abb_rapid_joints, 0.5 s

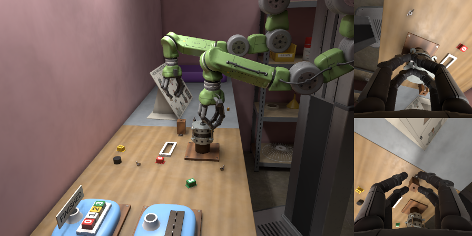R joints 20 -10 81 30 135 126 -74, 502 -354 175, 0 0 -100, -99 -16 0, 20, tips 18 -18 146, 18 18 147, -18 18 146, -18 -18 146. L joints -27 -20 66 61 137 133 -22, 430 -7 148, -1 -10 -99, 100 -4 -1, 0, tips 19 2 145, 18 -9 146, -18 -3 146, -18 5 144. Torso joints 805. Base. Camera 768 906 563, -20 -91 -37, -97 23 -4
T_ROB_R: MoveAbsJ [20.2,-10.3,81.4,29.9,135.5,125.8,-73.8], vmax, fine, tool0;
T_ROB_R: g_MoveTo 19.9;
T_ROB_R: Set_thumb [18.1,-18.3,146.3];
T_ROB_R: Set_index [18.4,17.6,146.6];
T_ROB_R: Set_middle [-18.4,17.9,146.2];
T_ROB_R: Set_ring [-18.4,-17.8,146.2];
T_ROB_L: MoveAbsJ [-27.0,-19.7,66.1,60.9,137.0,132.6,-22.4], vmax, fine, tool0;
T_ROB_L: g_MoveTo 0.0;
T_ROB_L: Set_thumb [19.2,2.1,144.6];
T_ROB_L: Set_index [18.4,-9.0,145.9];
T_ROB_L: Set_middle [-18.4,-3.4,145.9];
T_ROB_L: Set_ring [-18.4,4.9,144.3];
Set_torso [805.1];
Set_base [0.0,0.0,0.0];

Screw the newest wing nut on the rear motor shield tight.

T_ROB_R: MoveAbsJ [20.2,-10.5,81.5,30.0,135.5,125.8,-73.8], vmax, fine, tool0;
T_ROB_R: g_MoveTo 20.2;
T_ROB_R: Set_thumb [18.1,-18.4,146.3];
T_ROB_R: Set_index [18.4,17.7,146.6];
T_ROB_R: Set_middle [-18.4,18.2,146.3];
T_ROB_R: Set_ring [-18.4,-18.1,146.3];
T_ROB_L: MoveAbsJ [-27.6,-20.3,77.9,44.0,134.9,133.6,-92.0], vmax, fine, tool0;
T_ROB_L: Set_thumb [17.9,-36.7,108.8];
T_ROB_L: Set_index [18.4,44.1,90.3];
T_ROB_L: Set_middle [-18.4,48.7,86.1];
T_ROB_L: Set_ring [-18.4,-44.4,90.2];
Set_base [0.0,0.2,0.0];
